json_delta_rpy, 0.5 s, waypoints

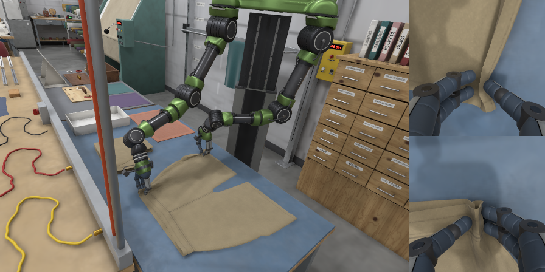R 631 -391 18, 2 2 -100, -60 -80 -3, 12, tips 0 -15 145, 12 14 147, -12 15 147. L 237 -220 19, 4 4 -100, -50 -86 -6, 10, tips 0 17 146, 12 -10 148, -12 -10 148. Base. Camera 1359 -1 737, -86 -17 -47, -24 97 8

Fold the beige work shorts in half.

{"right": {"position": {"x": -0.2, "y": 1.0, "z": -3.8}, "rotation": {"roll": -0.1, "pitch": 0.2, "yaw": 0.0}, "grip": 0.00, "thumb": {"thumb_x": 0.0, "thumb_y": -0.1, "thumb_z": 0.3}, "index": {"index_x": 0.0, "index_y": -11.4, "index_z": -0.4}, "middle": {"middle_x": 0.0, "middle_y": -10.3, "middle_z": -0.4}}, "left": {"position": {"x": -0.1, "y": 2.6, "z": -5.3}, "rotation": {"roll": 0.4, "pitch": 0.1, "yaw": 0.0}, "grip": 0.00, "thumb": {"thumb_x": 0.0, "thumb_y": -22.5, "thumb_z": -11.3}, "index": {"index_x": 0.0, "index_y": 18.9, "index_z": -9.0}, "middle": {"middle_x": 0.0, "middle_y": 19.1, "middle_z": -9.2}}, "base": {"forward": 0.1, "left": -0.1, "turn_left": 0.0}}
